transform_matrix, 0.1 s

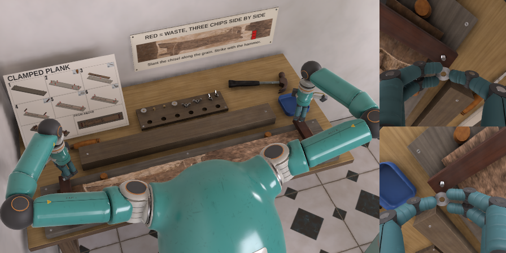R 368 -475 78, 0 0 -100, -86 52 0, 13, tips 0 -17 130, 12 13 131, -12 13 131. L 368 437 76, -1 1 -100, 87 50 0, 11, tips 0 17 130, 12 -8 131, -12 -12 131. Base. Camera -594 282 1376, 61 -19 -77, -30 -95 0
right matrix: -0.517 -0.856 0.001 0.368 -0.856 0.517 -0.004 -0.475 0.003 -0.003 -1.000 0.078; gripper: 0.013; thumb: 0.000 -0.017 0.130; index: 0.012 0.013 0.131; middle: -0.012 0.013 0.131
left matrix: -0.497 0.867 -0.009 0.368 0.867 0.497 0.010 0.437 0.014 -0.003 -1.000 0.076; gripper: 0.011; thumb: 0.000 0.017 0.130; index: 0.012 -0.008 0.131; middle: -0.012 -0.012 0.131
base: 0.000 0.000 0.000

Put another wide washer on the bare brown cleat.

right matrix: -0.517 -0.856 0.001 0.368 -0.856 0.517 -0.004 -0.476 0.003 -0.003 -1.000 0.074; gripper: 0.000; thumb: 0.000 -0.014 0.128; index: 0.012 0.010 0.130; middle: -0.012 0.010 0.129
left matrix: -0.498 0.867 -0.009 0.367 0.867 0.498 0.010 0.439 0.014 -0.003 -1.000 0.072; gripper: 0.000; thumb: 0.000 0.015 0.129; index: 0.012 -0.006 0.130; middle: -0.012 -0.009 0.130
